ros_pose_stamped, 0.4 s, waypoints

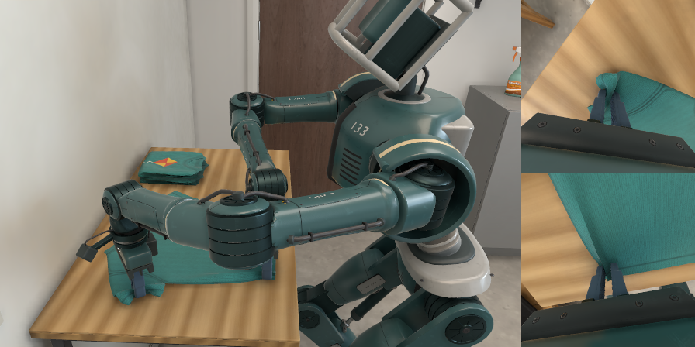R 292 118 774, -1 1 -100, 0 -100 -1, 12. L 551 186 774, 0 1 -100, 54 -84 0, 12. Base. Camera 284 824 1373, 3 -89 -46, -100 -4 1
right_pose: {position: {x: 0.2916, y: 0.1183, z: 0.7744}, orientation: {x: -1.000, y: 0.002, z: 0.005, w: 0.003}}
right_gripper: {position: 0.0123}
left_pose: {position: {x: 0.5513, y: 0.1865, z: 0.7744}, orientation: {x: -0.960, y: -0.282, z: -0.002, w: 0.002}}
left_gripper: {position: 0.0117}
base: {forward: 0.0000, left: 0.0000, turn_left: 0.000}

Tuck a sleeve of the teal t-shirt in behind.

right_pose: {position: {x: 0.2918, y: 0.1123, z: 0.7704}, orientation: {x: -1.000, y: 0.002, z: 0.011, w: 0.003}}
right_gripper: {position: 0.0064}
left_pose: {position: {x: 0.5536, y: 0.1806, z: 0.7704}, orientation: {x: -0.960, y: -0.279, z: 0.002, w: 0.002}}
left_gripper: {position: 0.0057}
base: {forward: -0.0003, left: 0.0002, turn_left: 0.000}
